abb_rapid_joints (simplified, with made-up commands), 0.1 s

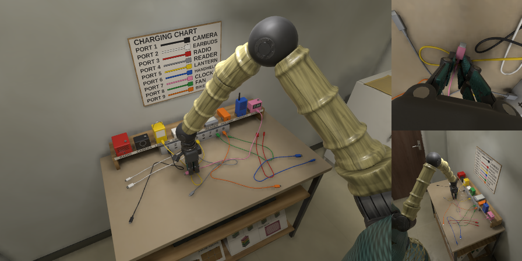R joints 141 17 -15 107 -10 -34 -43, 669 -471 23, -5 -3 -100, 50 -87 0, 17. Torso joints 477. Base. Camera 477 211 852, 18 -74 -64, -98 -19 -5
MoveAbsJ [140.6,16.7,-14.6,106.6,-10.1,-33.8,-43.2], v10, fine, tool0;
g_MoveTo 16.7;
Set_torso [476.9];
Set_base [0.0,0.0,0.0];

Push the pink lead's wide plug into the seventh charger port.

MoveAbsJ [140.6,16.7,-14.6,106.7,-10.1,-33.6,-43.1], v10, fine, tool0;
g_MoveTo 9.6;
